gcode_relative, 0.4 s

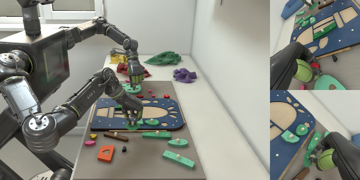R 468 -108 887, 0 -1 -100, 95 31 -1, 1, tips 15 35 124, 16 57 126, 7 44 66, -10 42 60, -21 41 54. L 393 252 873, -1 -1 -100, -47 88 0, 11, tips 15 -28 125, 15 -65 126, 6 -43 74, -10 -40 66, -21 -39 60. Base. Camera 646 -957 1433, -18 89 -43, 98 20 1

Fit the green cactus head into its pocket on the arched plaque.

T1 G91 G1 X-28.9 Y109.2 Z-0.2 A0.4 B-0.2 C19.9 S0.0
T1 M100 (middle) 0.0 0.0 1.1
T2 G91 G1 X-25.6 Y78.3 Z-5.4 A0.2 B-0.5 C8.7 S11.3
